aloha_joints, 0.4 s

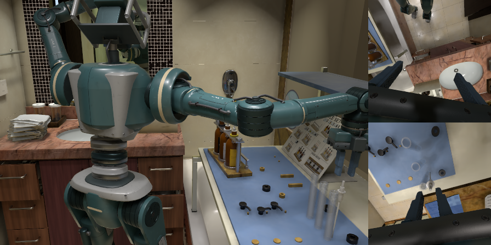R joints 92 119 -85 72 -92 98 -72, 104 -734 1085, -2 4 -100, 42 -91 -5, 27. L joints -16 142 54 89 143 -109 42, 346 231 1414, 0 0 -100, 0 100 0, 110. Torso joints 492. Base. Camera -816 -667 1462, 87 41 -28, 43 -90 0
[-0.281, 2.477, 0.949, 1.554, 2.491, -1.909, 0.732, 1.00, 1.608, 2.071, -1.490, 1.253, -1.610, 1.717, -1.256, 0.24, 0.492, 0.000, 0.000, 0.000]

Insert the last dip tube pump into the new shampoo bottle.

[-0.281, 2.477, 0.949, 1.554, 2.492, -1.909, 0.733, 1.00, 1.610, 2.071, -1.506, 1.256, -1.609, 1.702, -1.254, 0.24, 0.491, 0.000, 0.000, 0.000]
